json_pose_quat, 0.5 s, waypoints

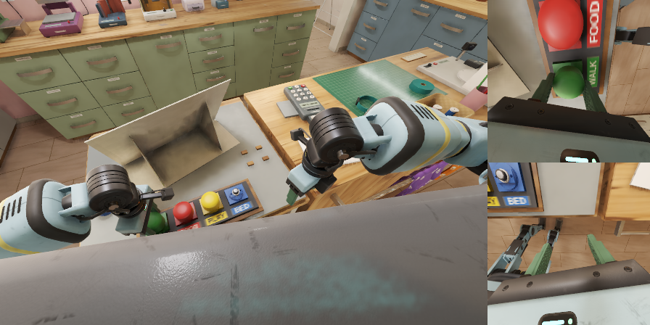R 297 -195 165, 0 1 -100, 44 -90 -1, 70. L 316 219 70, 1 0 -100, -100 9 -1, 53. Base. Head -9 54. Camera 104 -11 599, 58 -9 -81, -16 -99 0
{"right": {"position": [0.297, -0.195, 0.165], "rotation": [0.003, -0.974, -0.228, -0.001], "gripper": 0.070}, "left": {"position": [0.316, 0.219, 0.070], "rotation": [0.003, -0.673, 0.740, -0.005], "gripper": 0.053}, "base": [0.000, 0.000, 0.000], "head": [-0.157, 0.944]}

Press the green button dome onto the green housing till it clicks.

{"right": {"position": [0.298, -0.195, 0.165]}, "left": {"position": [0.316, 0.218, 0.055], "rotation": [0.003, -0.673, 0.740, -0.006], "gripper": 0.043}}
